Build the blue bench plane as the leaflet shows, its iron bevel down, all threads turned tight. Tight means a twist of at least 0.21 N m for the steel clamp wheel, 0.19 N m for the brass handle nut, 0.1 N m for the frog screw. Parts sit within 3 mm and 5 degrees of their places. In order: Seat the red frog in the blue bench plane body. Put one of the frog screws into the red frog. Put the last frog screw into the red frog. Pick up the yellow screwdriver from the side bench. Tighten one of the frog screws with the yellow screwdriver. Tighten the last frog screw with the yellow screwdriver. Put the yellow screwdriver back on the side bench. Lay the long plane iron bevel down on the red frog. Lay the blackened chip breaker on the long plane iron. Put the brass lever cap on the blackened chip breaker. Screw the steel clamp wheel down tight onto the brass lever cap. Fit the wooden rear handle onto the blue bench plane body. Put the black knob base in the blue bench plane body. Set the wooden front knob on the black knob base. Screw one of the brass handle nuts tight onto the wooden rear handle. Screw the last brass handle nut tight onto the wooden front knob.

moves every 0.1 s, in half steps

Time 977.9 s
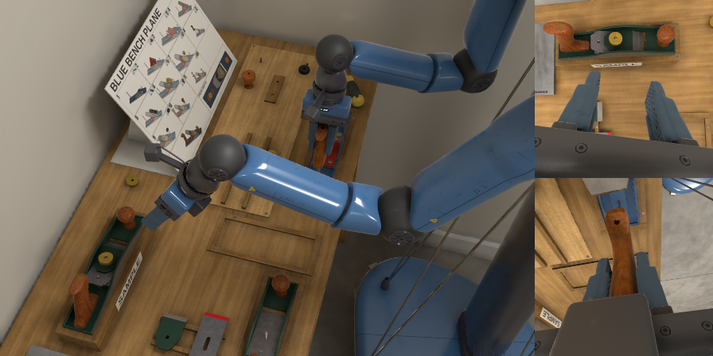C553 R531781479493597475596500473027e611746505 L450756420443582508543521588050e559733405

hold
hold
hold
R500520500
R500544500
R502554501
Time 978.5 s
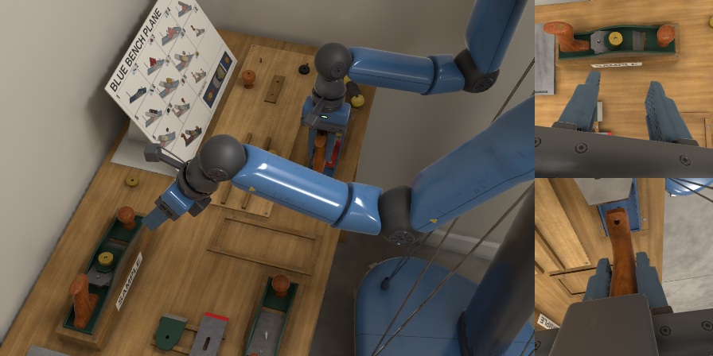C553 R531787479493597475596500473027e612746506 L450756420443582508543521588050e559733405

R500556500
R500558500
R502558501
R502554501
R500546500
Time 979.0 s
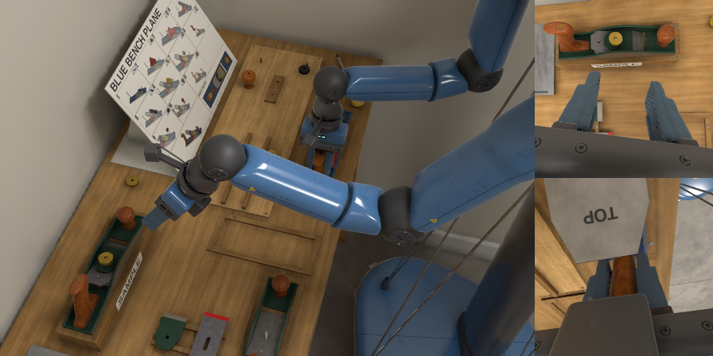C553 R531803479493597475596500473027e614746506 L450756420443582508543521588050e559733405

R500532500
R500516500
hold
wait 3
R500502500500500500513
hold
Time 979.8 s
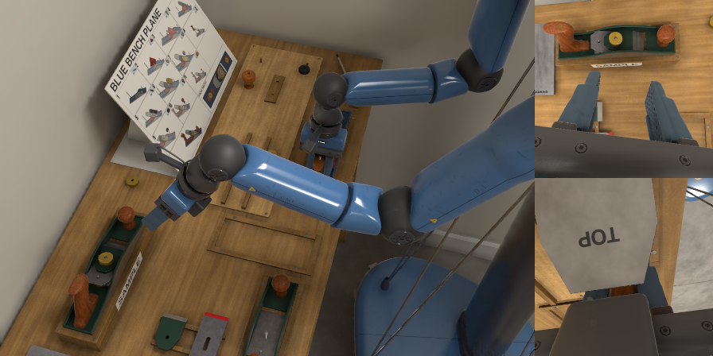C553 R531806479493597475596500473027e614746506 L450756420443582508543521588050e559733405

hold
hold
hold
hold
hold
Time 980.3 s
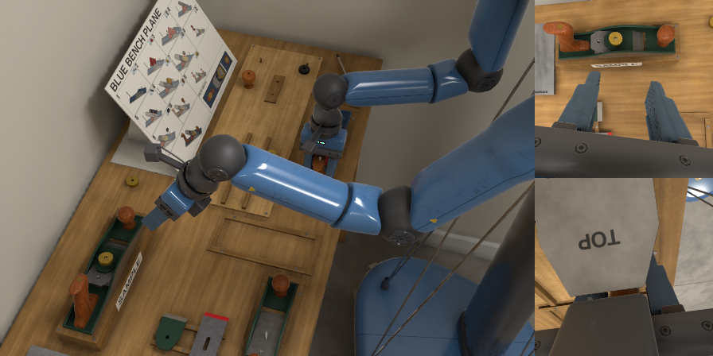C553 R531806479493597475596500473040e614746506 L450756420443582508543521588050e559733405

R502498501
hold
hold
hold
R502474507
R503446514
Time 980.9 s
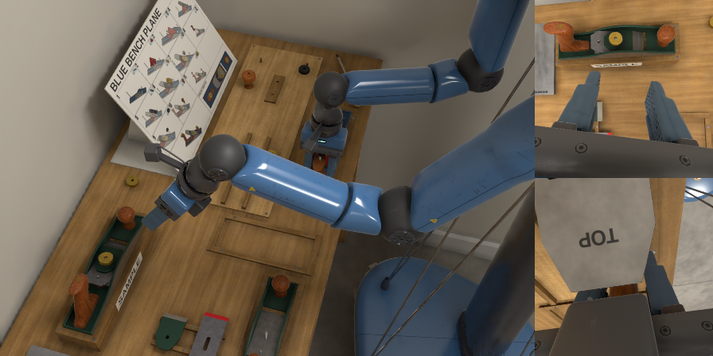C553 R531804480493597475596500473040e614746506 L450756420443582508543521588050e559733405

R506424519
R504416523501500503504
R490422537501502513500
R473438554504502529500
R453466579514502548500
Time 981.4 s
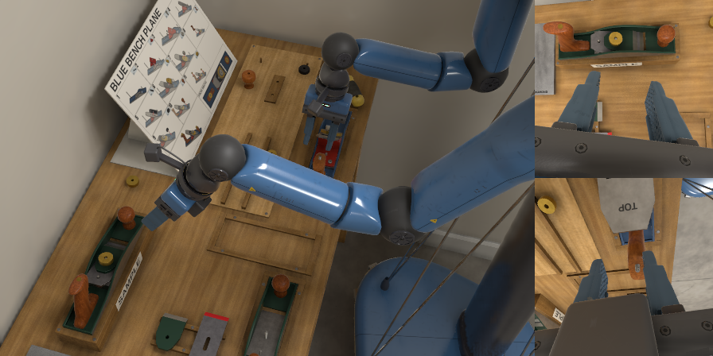C553 R529784489482595477595512472044e618746506 L450756420443582508543521588050e559733405

R441490602524502556500
R448510615531500542500
R463526623537498520500
R474536625537498503500
R483540624535498492500
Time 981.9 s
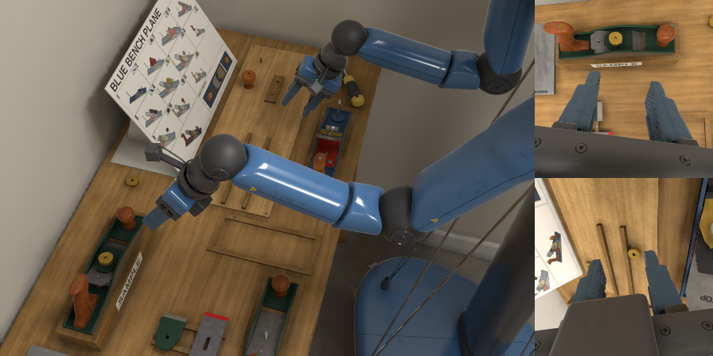C553 R517787520455589502587545482044e621745503 L451756420443582508543521588050e559733405

R492542623534498483500
R503542623533496476500
R514538623529496468500
R524532624526498465500
R532526621520498463500
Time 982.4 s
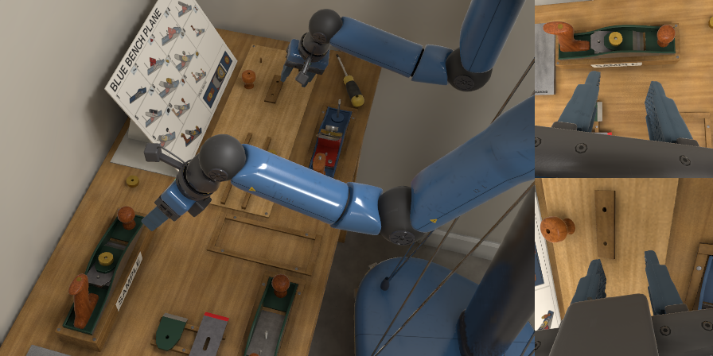C553 R519798554476594526596526495044e607746507 L450756420443582508543521588050e559733405

R537522612517498461500
R534514592511498466500
R529506566507498475500
R518500537504500484500
hold
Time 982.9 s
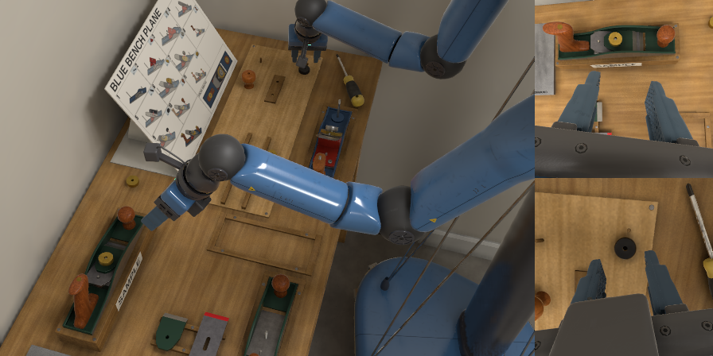C553 R527801575500594534600500498044e596744515 L450756421443582508543521588050e559733405

hold
R501500498
hold
hold
R500516506
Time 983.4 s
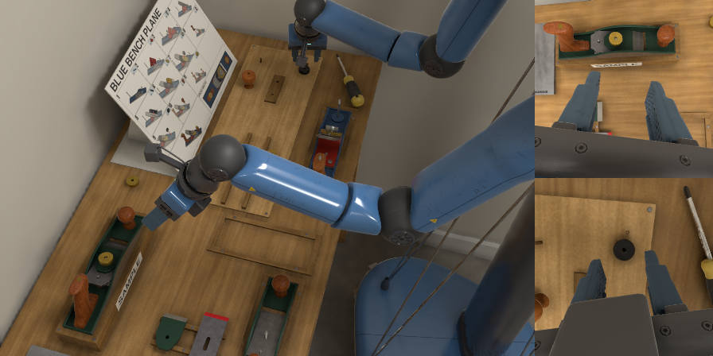C553 R527801575501594534600500498044e595744515 L450756420443582508543521588050e559733405

R498532510
R500540513
R499542515
R499540515
R500534513
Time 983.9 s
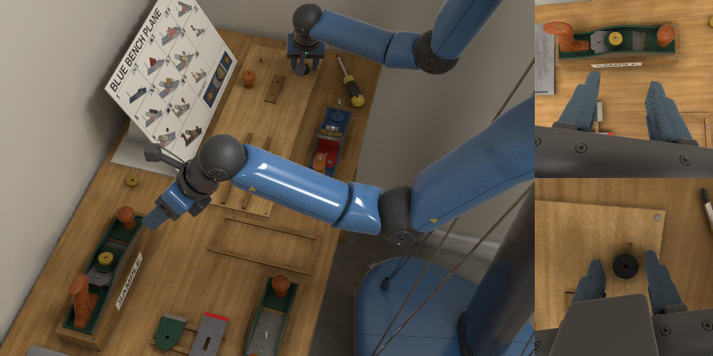C553 R527813579501594534600499498044e593743517 L450756421443582508543521588050e559733405

R500520506
hold
hold
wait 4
R503498499
hold
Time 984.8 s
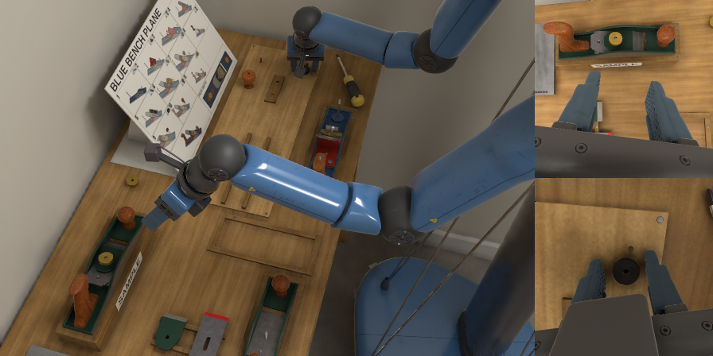C553 R527814579501594534600500498044e592743517 L450756421443582508543521588050e559733405

hold
hold
R500500500499500502482
hold
hold
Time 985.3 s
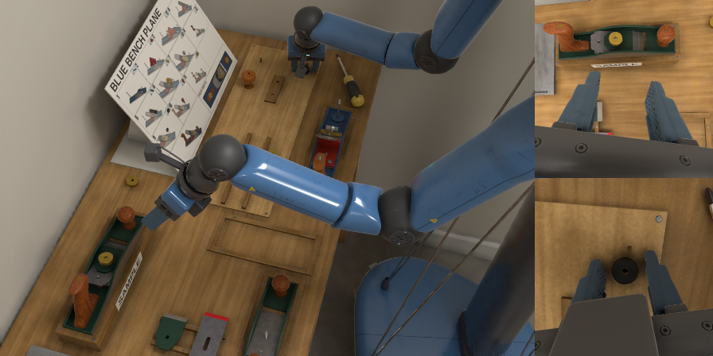C553 R527814579500594534600500498044e593743517 L450756420443582508543521588050e559733405

hold
hold
hold
hold
R500498500502500501496
hold
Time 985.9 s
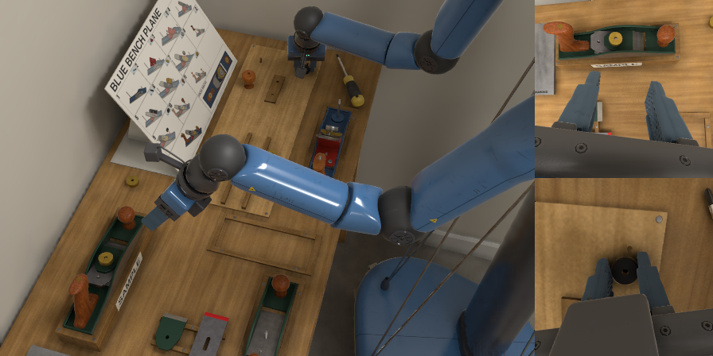C553 R527814579500594535600501498029e593743517 L450756421443582508543521588050e559733405

hold
R500476500
R500454494500496500500
R506454466508482507500
R514462435515468516500
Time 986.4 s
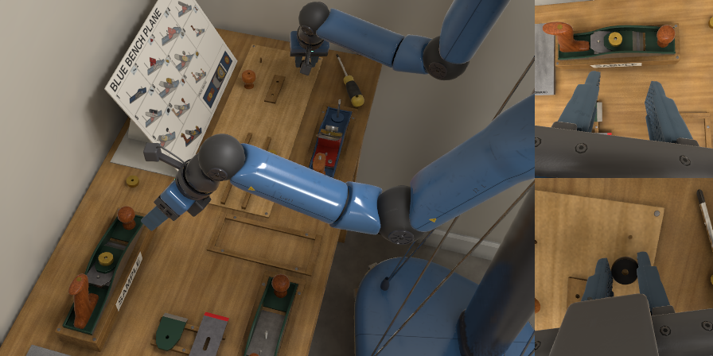C553 R527806574493592538600504507029e598745514 L450756421444582508543521588050e559733405

R524470413518458520500
R533474401515452516500
R542472400509450505500
R547468404502450494500
R551468408496450483500
